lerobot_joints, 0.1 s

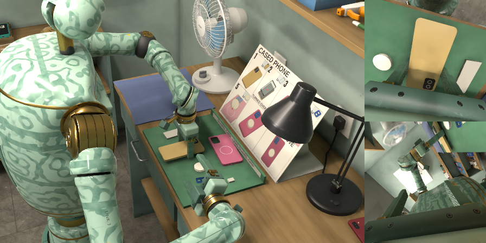R joints -5 41 11 110 164 -103 65, 328 -237 168, -1 100 0, -38 0 -92, 84. L joints 82 16 -97 101 103 -98 118, 405 20 31, 1 0 -100, -2 100 0, 69. Torso joints 342. Base. Camera -46 -1093 1045, 29 74 -60, 93 -36 0
{"right_j1.pos": -5.3, "right_j2.pos": 40.6, "right_j3.pos": 11.3, "right_j4.pos": 110.1, "right_j5.pos": 164.1, "right_j6.pos": -103.4, "right_j7.pos": 65.4, "right_grip.pos": 77, "left_j1.pos": 82.0, "left_j2.pos": 16.4, "left_j3.pos": -97.4, "left_j4.pos": 101.0, "left_j5.pos": 103.1, "left_j6.pos": -98.0, "left_j7.pos": 117.6, "left_grip.pos": 63, "t1.pos": 341.9, "forward.pos": 0.0, "left.pos": 0.0, "turn_left.pos": 0.0}

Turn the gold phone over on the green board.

{"right_j1.pos": -5.3, "right_j2.pos": 40.6, "right_j3.pos": 11.3, "right_j4.pos": 110.1, "right_j5.pos": 164.1, "right_j6.pos": -103.4, "right_j7.pos": 65.3, "right_grip.pos": 77, "left_j1.pos": 81.4, "left_j2.pos": 16.4, "left_j3.pos": -97.6, "left_j4.pos": 100.8, "left_j5.pos": 102.4, "left_j6.pos": -97.6, "left_j7.pos": 117.3, "left_grip.pos": 54, "t1.pos": 342.0, "forward.pos": 0.0, "left.pos": 0.0, "turn_left.pos": 0.0}
